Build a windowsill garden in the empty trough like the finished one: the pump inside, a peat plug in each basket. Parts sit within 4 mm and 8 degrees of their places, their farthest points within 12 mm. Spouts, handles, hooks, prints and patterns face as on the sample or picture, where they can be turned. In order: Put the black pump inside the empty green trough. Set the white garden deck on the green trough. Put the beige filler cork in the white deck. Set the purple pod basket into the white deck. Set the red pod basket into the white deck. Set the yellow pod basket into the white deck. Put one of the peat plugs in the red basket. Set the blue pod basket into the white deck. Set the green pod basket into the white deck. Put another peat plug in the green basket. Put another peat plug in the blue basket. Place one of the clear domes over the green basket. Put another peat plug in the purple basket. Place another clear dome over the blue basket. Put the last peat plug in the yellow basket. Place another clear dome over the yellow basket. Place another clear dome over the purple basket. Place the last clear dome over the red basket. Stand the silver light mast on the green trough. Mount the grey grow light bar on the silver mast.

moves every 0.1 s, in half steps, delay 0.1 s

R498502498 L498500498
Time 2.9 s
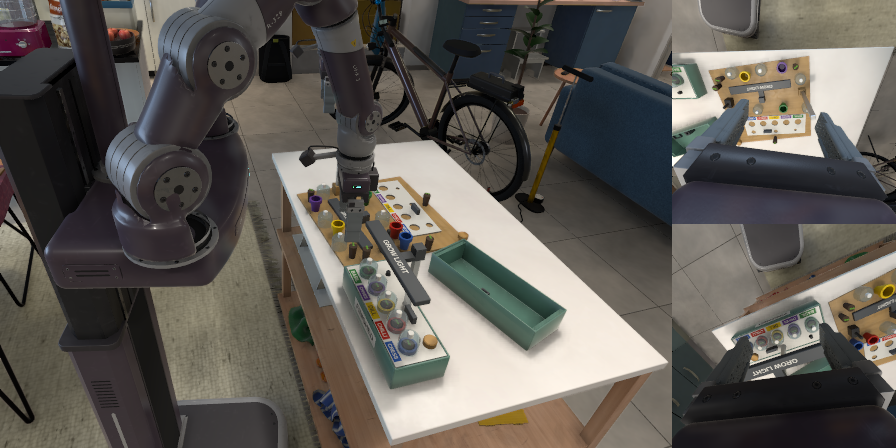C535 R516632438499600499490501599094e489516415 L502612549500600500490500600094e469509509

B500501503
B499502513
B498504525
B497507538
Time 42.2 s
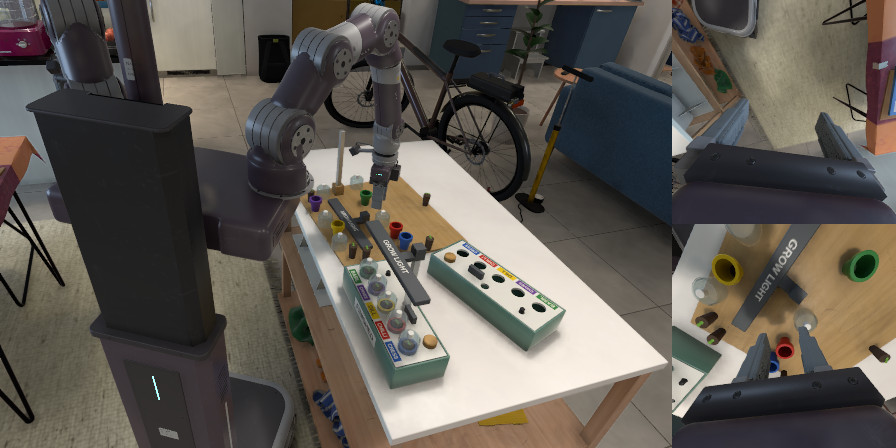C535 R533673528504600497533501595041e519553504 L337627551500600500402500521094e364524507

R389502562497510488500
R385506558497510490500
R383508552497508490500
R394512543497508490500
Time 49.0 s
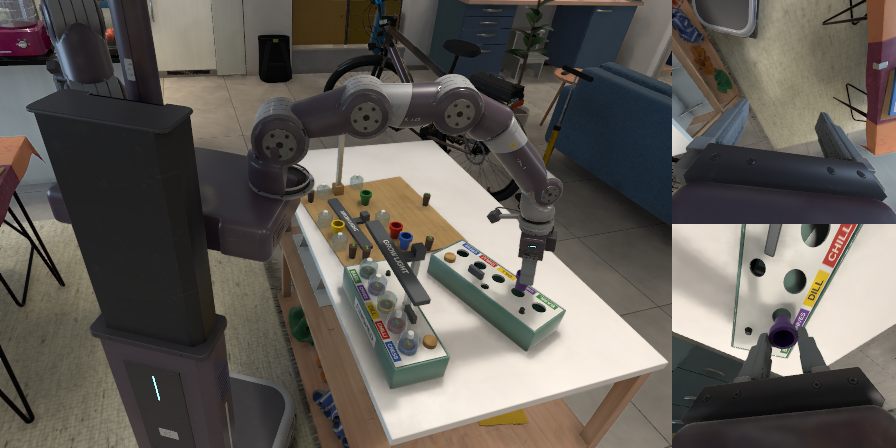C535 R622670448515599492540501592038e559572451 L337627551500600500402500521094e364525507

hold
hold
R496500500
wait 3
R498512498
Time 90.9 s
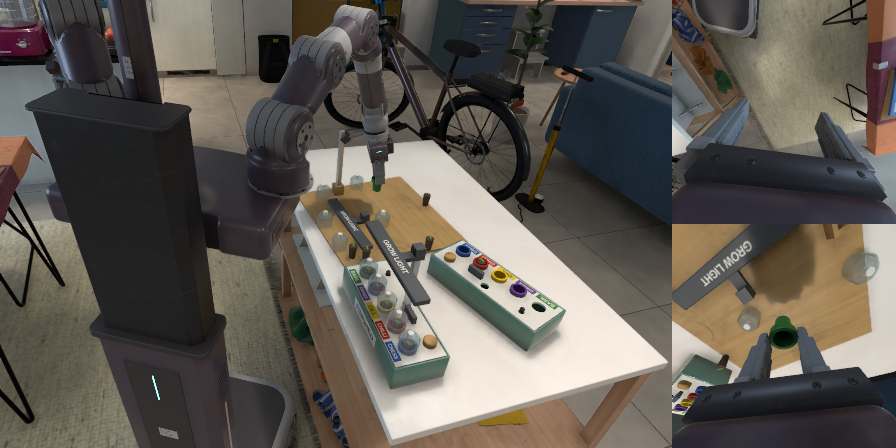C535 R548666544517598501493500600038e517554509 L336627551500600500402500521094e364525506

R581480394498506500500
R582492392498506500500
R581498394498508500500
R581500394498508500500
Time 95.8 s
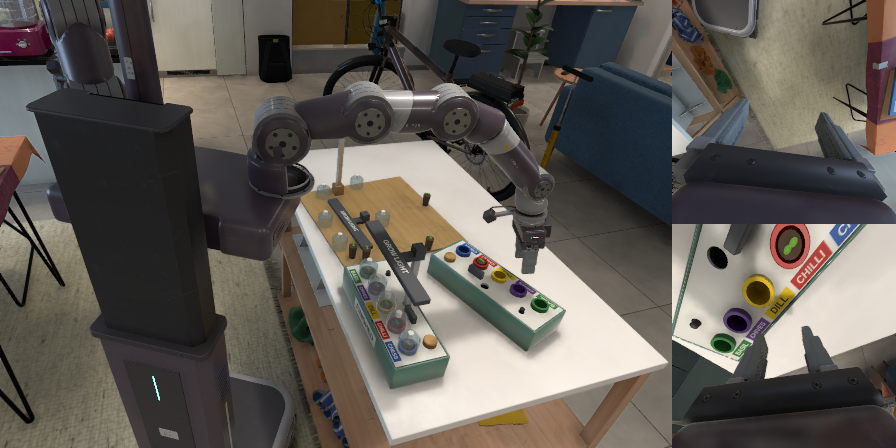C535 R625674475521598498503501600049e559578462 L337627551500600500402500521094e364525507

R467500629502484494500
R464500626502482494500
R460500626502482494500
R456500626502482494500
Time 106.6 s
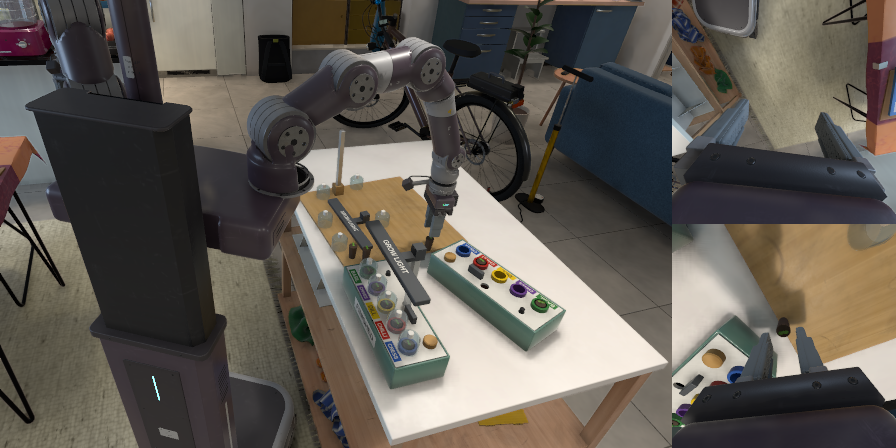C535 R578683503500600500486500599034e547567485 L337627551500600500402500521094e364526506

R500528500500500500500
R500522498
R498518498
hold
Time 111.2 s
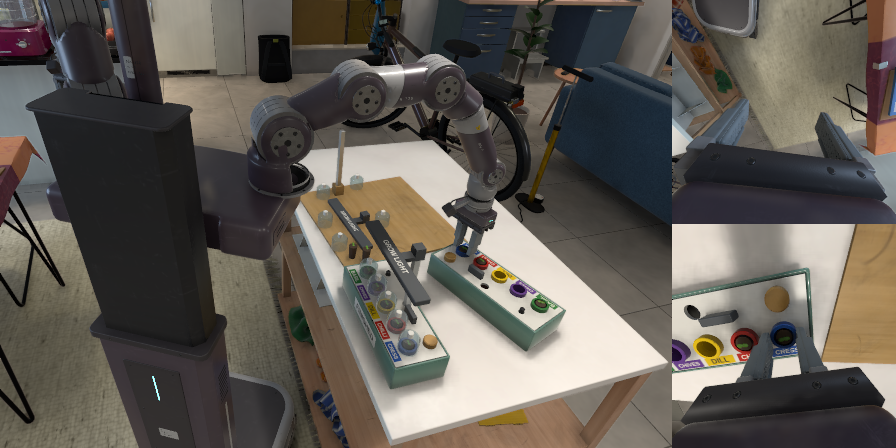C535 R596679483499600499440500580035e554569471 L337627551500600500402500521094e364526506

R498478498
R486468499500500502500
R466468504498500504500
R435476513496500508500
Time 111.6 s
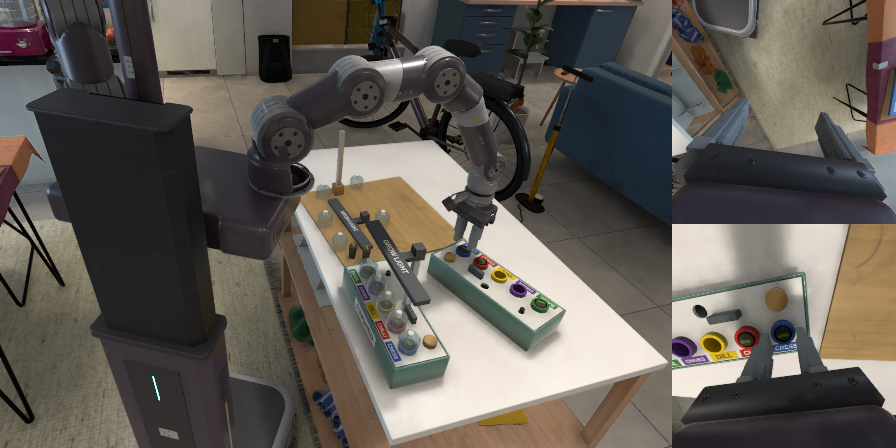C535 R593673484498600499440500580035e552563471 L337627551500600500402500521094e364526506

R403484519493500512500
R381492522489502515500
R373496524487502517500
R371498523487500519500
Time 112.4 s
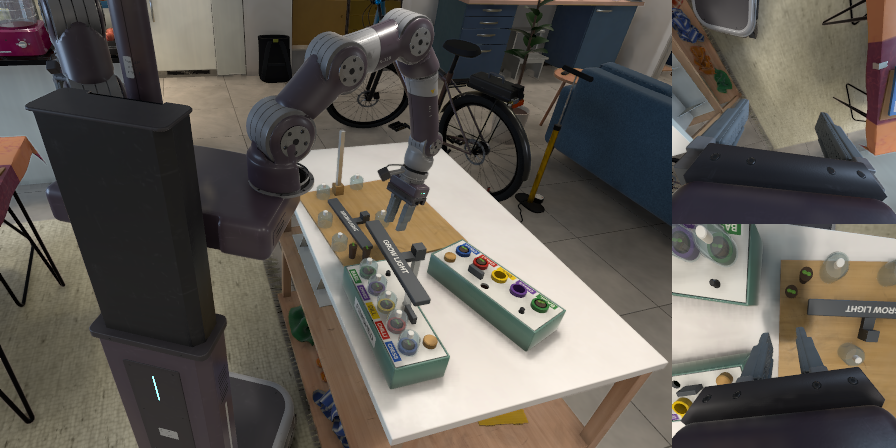C535 R543670494476595482441500581035e536552489 L337627551500600500402500521094e364526506

R373508524487500519500
R383512522489502517500
R401518519493502514500
R433526513497500510500
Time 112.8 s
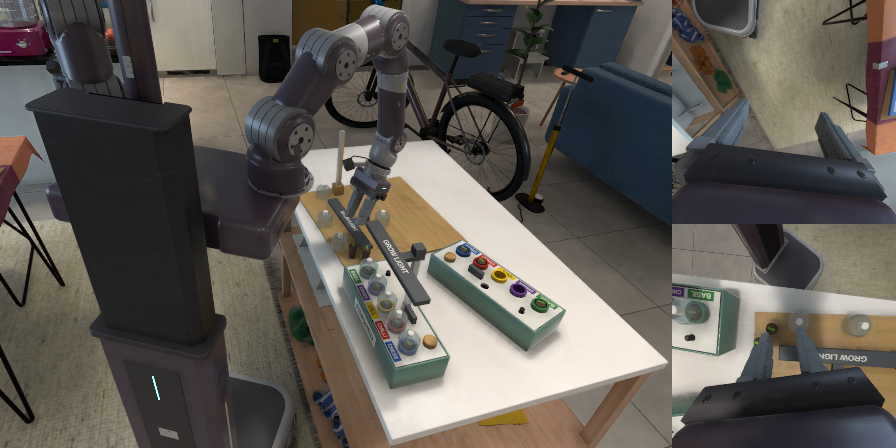C535 R519672499466590474442501581035e526554500 L337627551500600500402500521094e364526506

R468532504
R490528499
hold
hold
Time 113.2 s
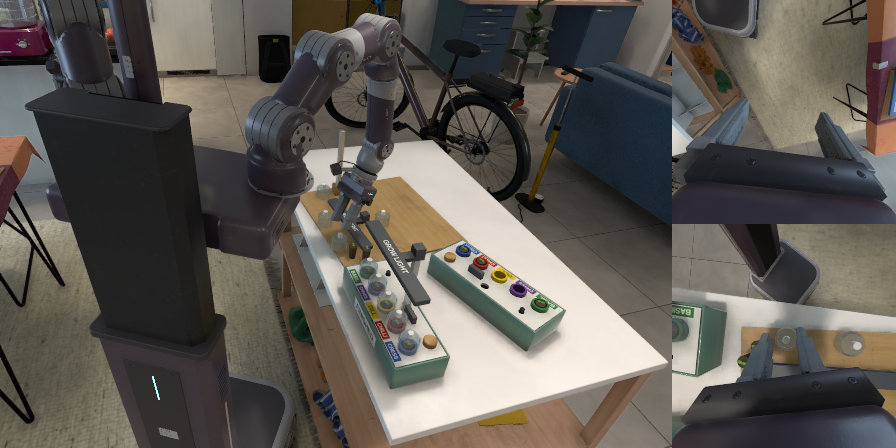C535 R514677500464590474441500581035e526559502 L337627551500600500402500521094e364526506

hold
hold
R500516500500500500494
R502530500
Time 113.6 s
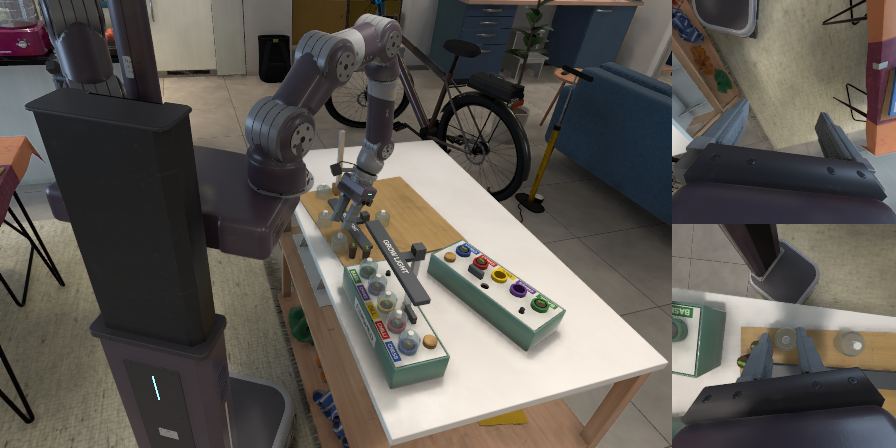C535 R514678500464590474442500581028e526560503 L336627551500600500402500521094e364526506

R502534498
R500530498
R500524498
R500518498
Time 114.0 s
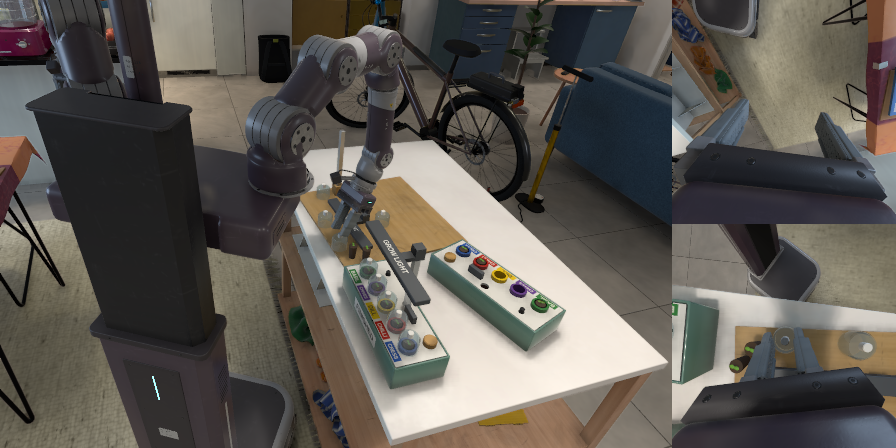C535 R514684500464589474441500581029e527565504 L337627551500600500402500521094e364526506

R500510498
hold
hold
R500502498500500500482
hold
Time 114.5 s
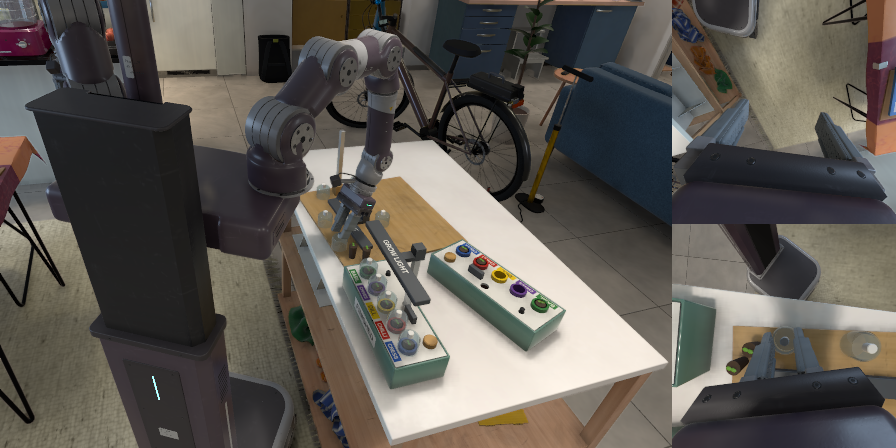C535 R514685500464590474442500581029e527566504 L337627551500600500402500521094e364526506

hold
hold
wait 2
R500498498
R500486498
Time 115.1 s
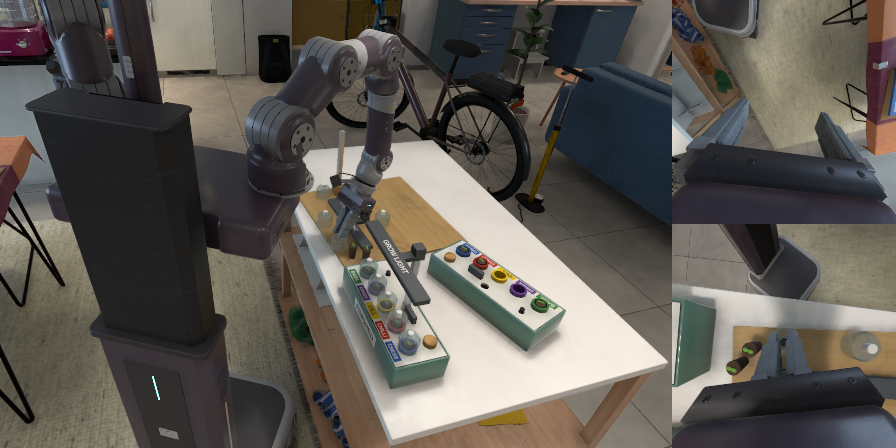C535 R514685500464589474442500581012e527566504 L337627551500600500402500521094e364526506

R502468498500498500500
R510438493500490500500
R523414485500482500500
R548412468500474500500
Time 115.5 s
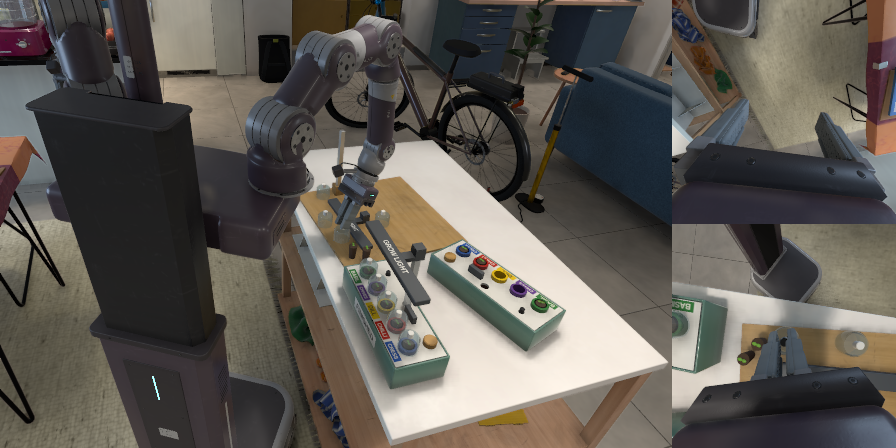C535 R517672498466590472436500577012e525555501 L337627551500600500402500521094e364526506

R572422454500466500500
R593442443498462500500
R605462437498460500500
R611480436498458500500
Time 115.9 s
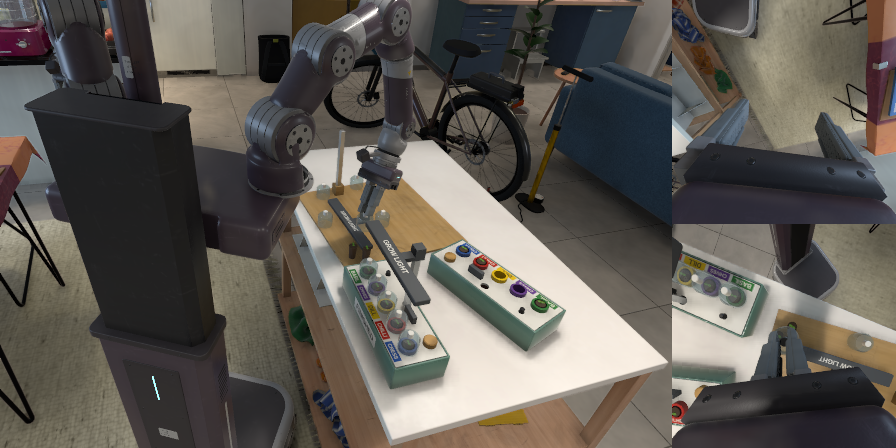C535 R535659488474590465418499558012e529545490 L337627551500600500402500521094e364526506

R614490434498454500500
R614496434498452498500
R614500434498452498500
R614502434498452498500
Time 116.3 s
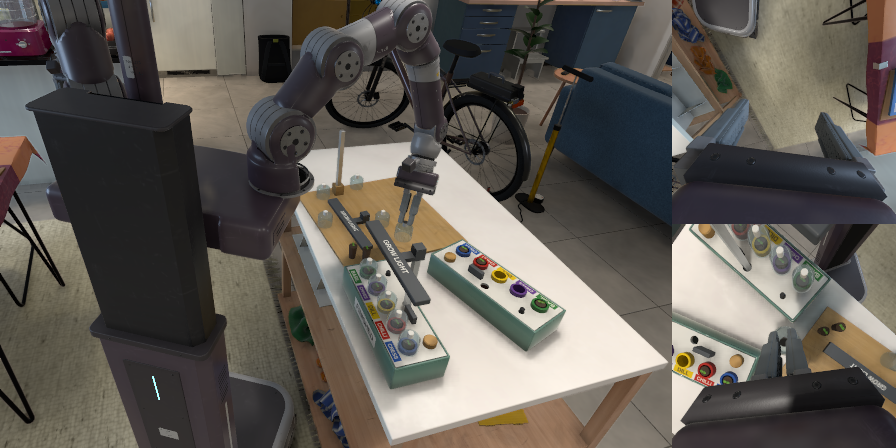C535 R562657473488590458403498524012e537546481 L337627551500600500402500521094e364526506

R616502434498450498500
R615502436498450496500
R615502436498452496500
R615500436500452498500
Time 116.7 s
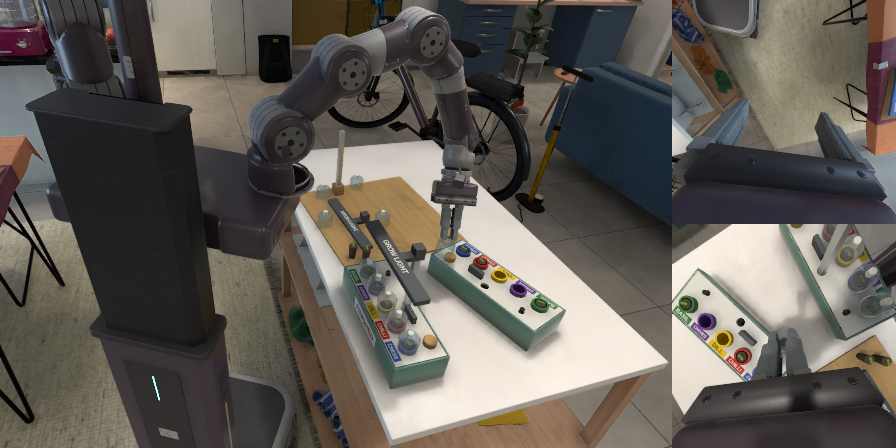C535 R583658461502590456400499494012e545550472 L337627551500600500402500521094e364526506

R613500436500452498500
R613502436498456498500
R613504438498458498500
R613506438500460498500
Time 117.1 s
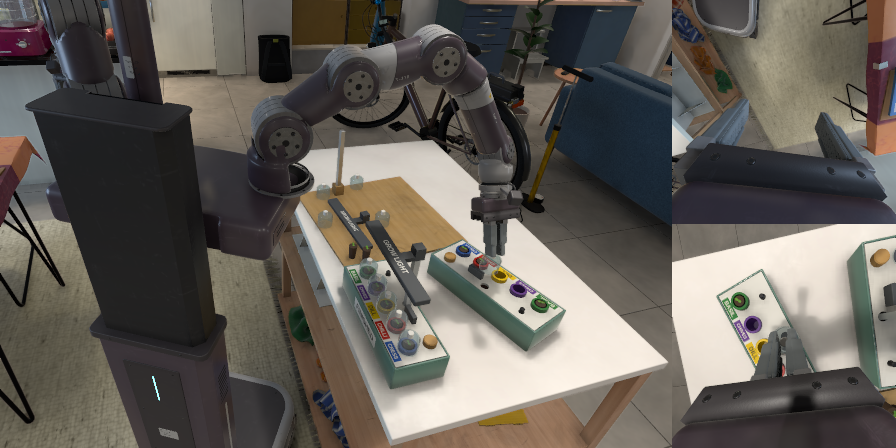C535 R607658448515590459407498462012e552557463 L337627551500600500402500521094e364526506

R611508440500464496500
R597514445498472496500
R578520454498478496500
R545526472500486498500
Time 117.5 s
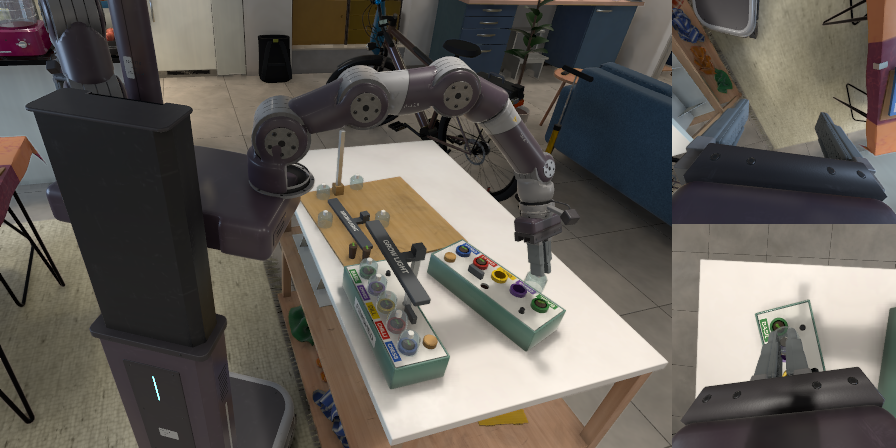C535 R629661436524590464418498443012e558569454 L337627551500600500402500521094e364526506

R519528489
R504520498
hold
hold
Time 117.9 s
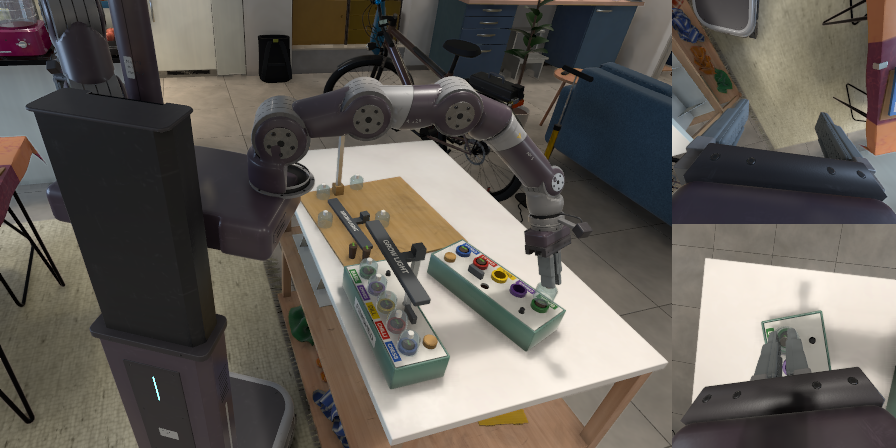C535 R630664436524590464419499442012e559574453 L337627551500600500402500521094e364526506

hold
R500512498500500498500
R500522500
R498526500
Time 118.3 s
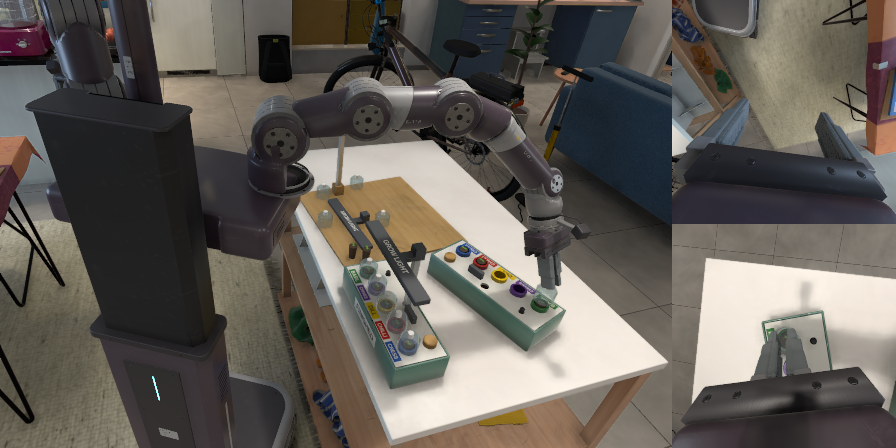C535 R630667436525590464419499442012e560575453 L337627551500600500402500521094e364526506

R500524500
R498522498
R498516498
hold
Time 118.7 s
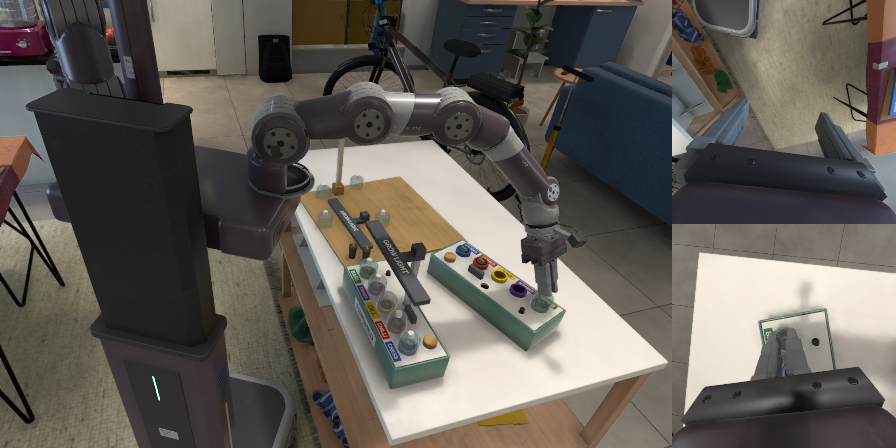C535 R630671436525590464419499442012e560579453 L337627551500600500402500521094e364526506

R498502500
hold
hold
R500500500500500500522
hold
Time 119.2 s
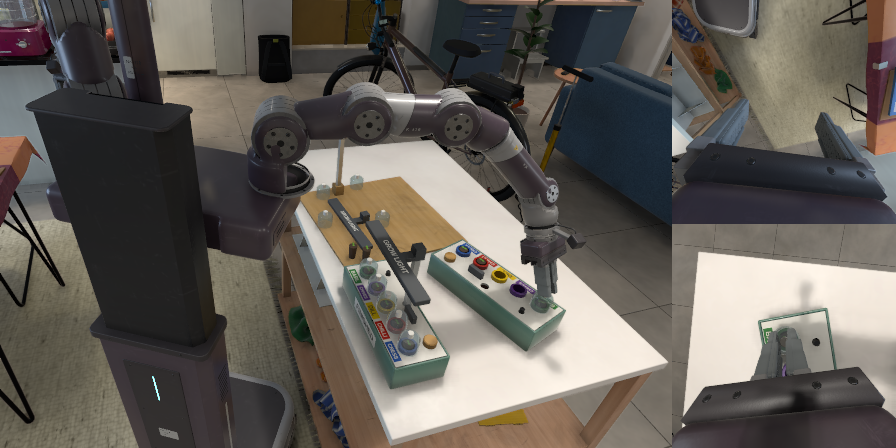C535 R630671436525590464419499442021e560579453 L337627551500600500402500521094e364526506

hold
hold
R496498498
R496486498
R490472503502504500500
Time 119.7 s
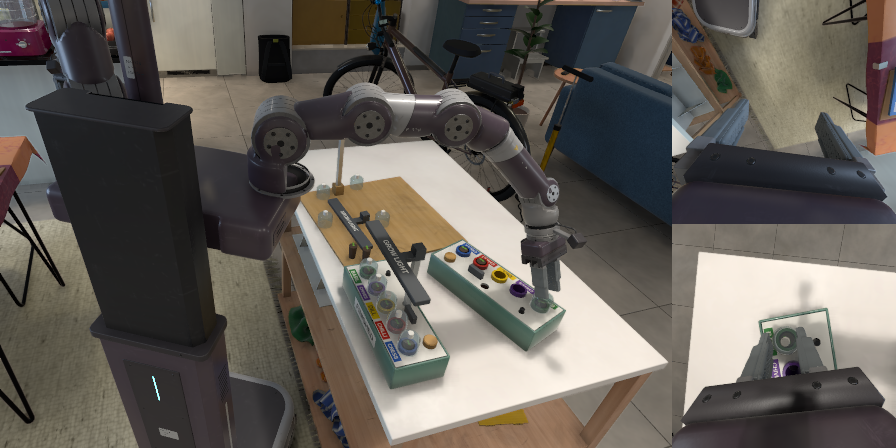C535 R630671436525590464419499442034e560578453 L337627551500600500402500521094e364526506

R463468518506514498500
R428476534512526497500
R399486547516542497500
R381494558520554497500
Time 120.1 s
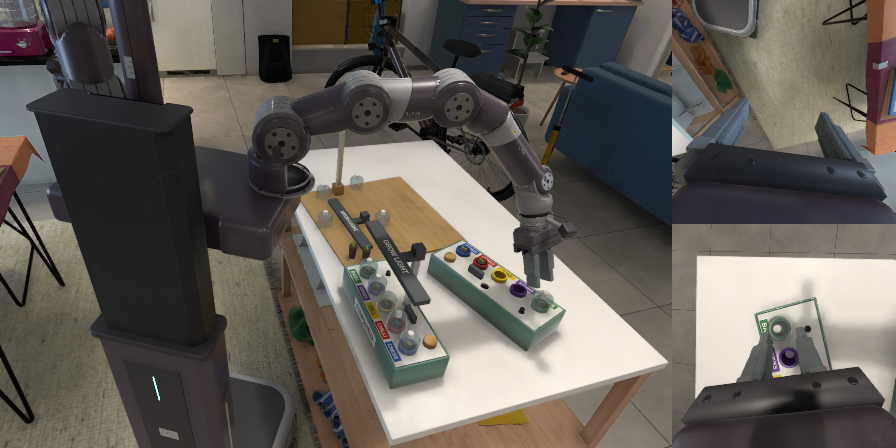C535 R621665441522591466412504453034e556564457 L337627551500600500402500521094e364526506

R373498562522562497500
R373500562522568499500e469436528 Le502500496
R375504560522572501500
R375506558520574501500
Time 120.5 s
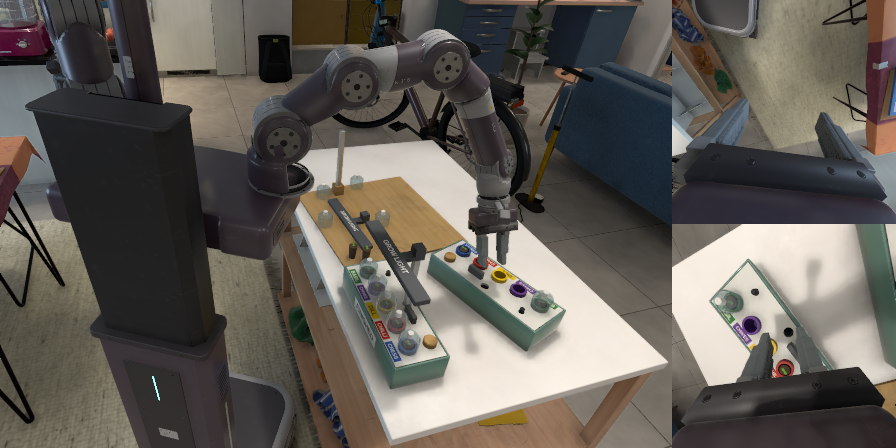C535 R591664456510596474401512505034e549551463 L337627551500600500402500521094e365526506

R377504558518576503500
R377502560516578505500
R377504560514578507500
R377504560510578508500
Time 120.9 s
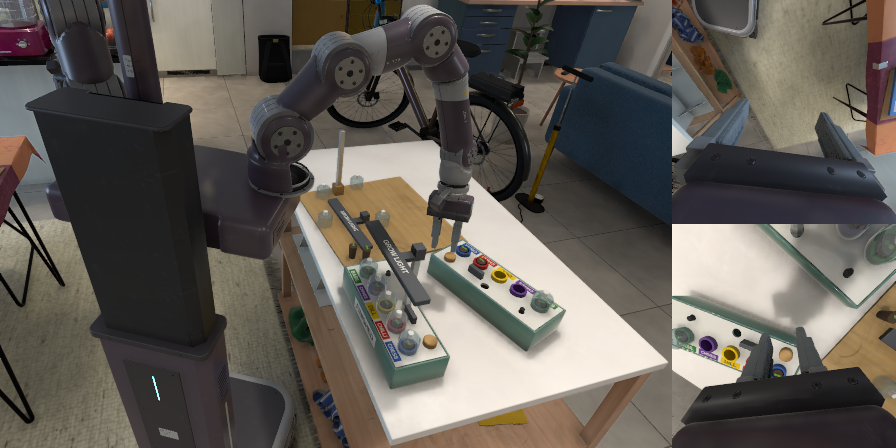C535 R566664469497598483419508558034e541545469 L337627551500600500402500521094e365526506

R377506560507576510500
R375510560507574510500
R375520560505570512500
R381530558501566512500
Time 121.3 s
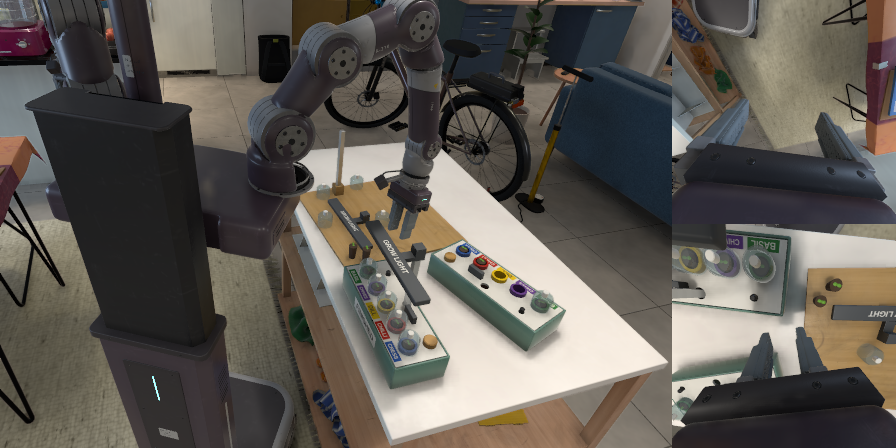C535 R543665480486599491454502589034e535543478 L337627551500600500402500521094e365526506

R399548549499556512500
R422560536499544510500
R457558520502526508500
R484548507502512504500
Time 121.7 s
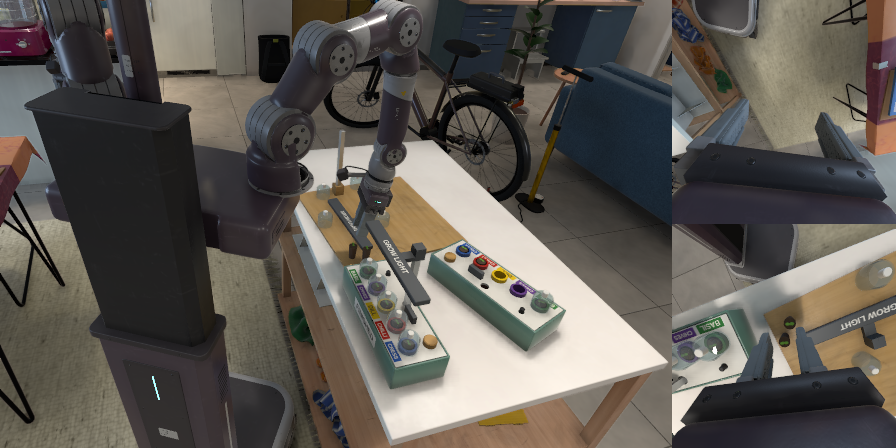C535 R524675490477597496489502599034e532553488 L337627551500600500402500521094e365526506

R496530500
R500512498502502500500
hold
hold
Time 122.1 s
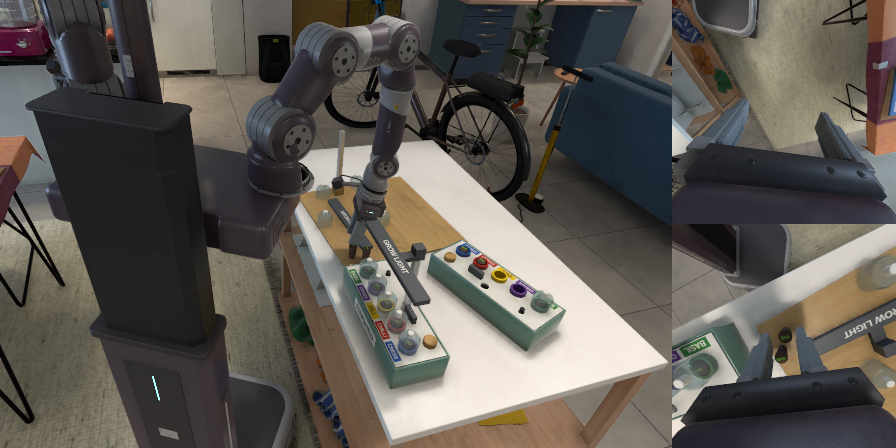C535 R523680490475597498493501600034e533556488 L337627551500600500402500521094e365526506

R500514500
R500528500
R500534498
R500530496
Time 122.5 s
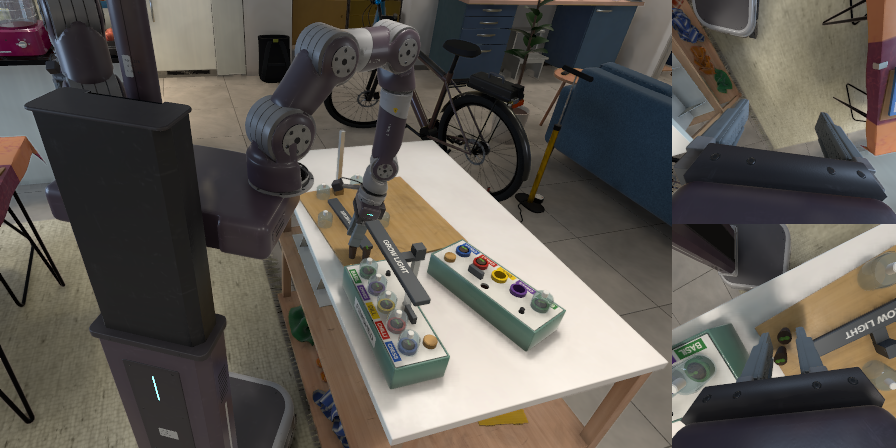C535 R523684490475597497493501600034e533561489 L337627551500600500402500521094e365526506

R500524498
R500518498502500500500
hold
hold
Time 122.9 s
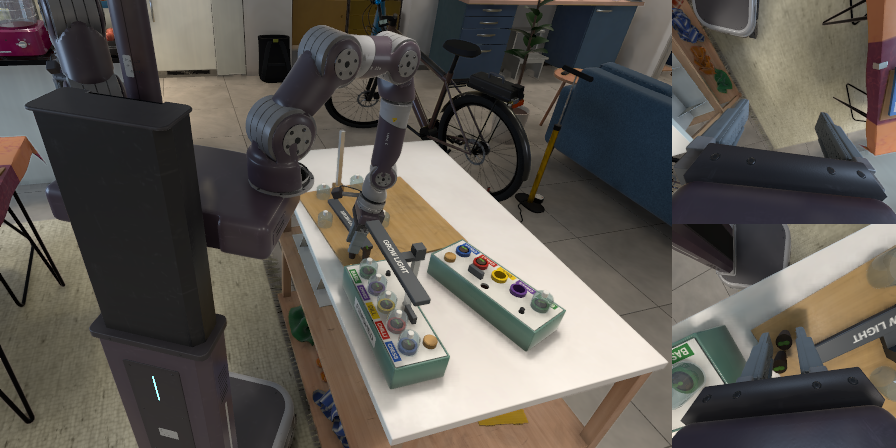C535 R523688490475597498492500600034e534564488 L337627551500600500402500521094e365526506

hold
R500502498500500500483
hold
hold
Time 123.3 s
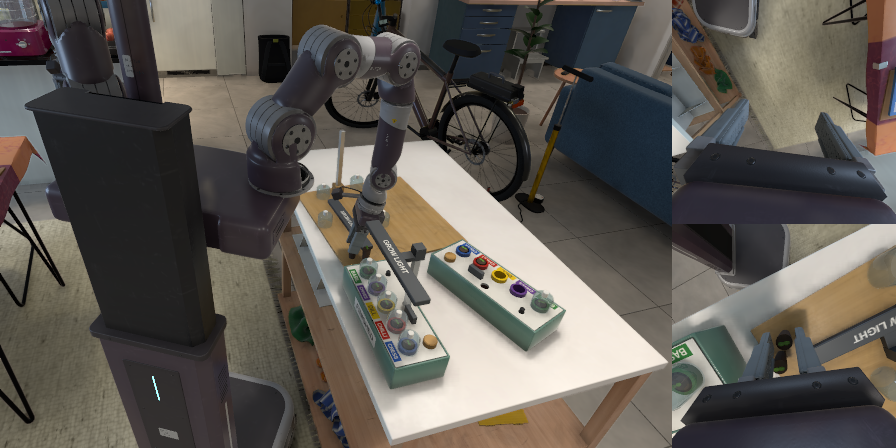C535 R523688490475597498492500600017e534564488 L337627551500600500402500521094e365526506

hold
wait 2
R500492500
R500476500500502500500
R504448496500514500500
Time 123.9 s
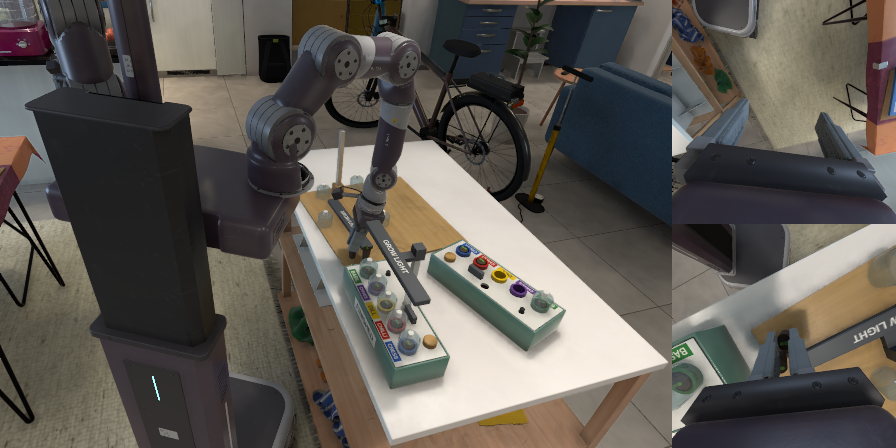C535 R523687490475597498493500600017e534562488 L337627551500600500402500521094e365526506

R512416493500532500500
R531400486500550500500
R557404475500564500500
R578422466500572502500
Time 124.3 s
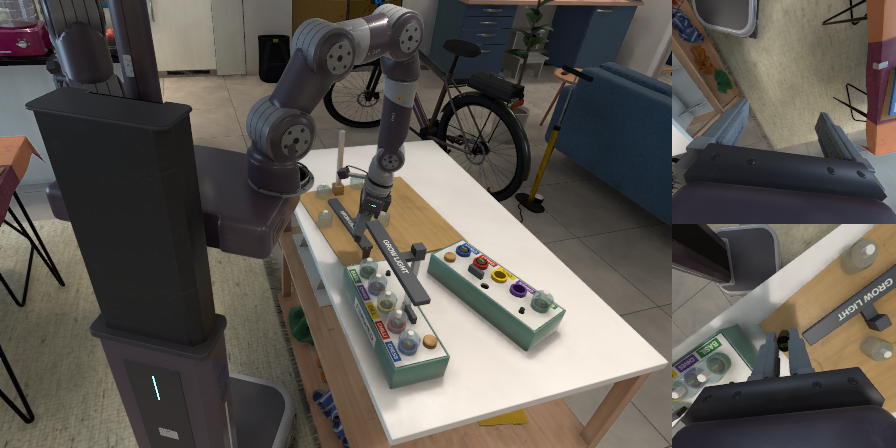C535 R528668489476597505520500598017e533543477 L337627551500600500402500521094e365526506

R594444461500576502500
R600466457500576500500
R602480457500576500500
R600490457498576500500
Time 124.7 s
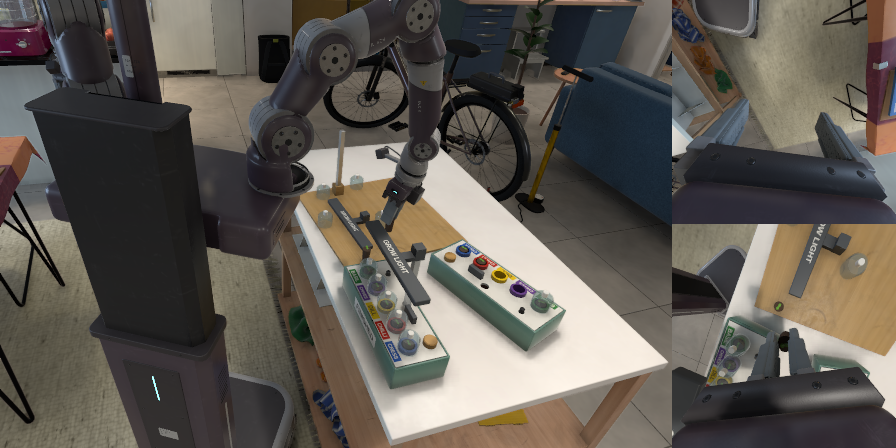C535 R551657480483597518573500568017e537537463 L337627551500600500402500521094e365526506

R600496457498578500500
R602500457500578500500
R602502457500578498500
R602502455500576498500
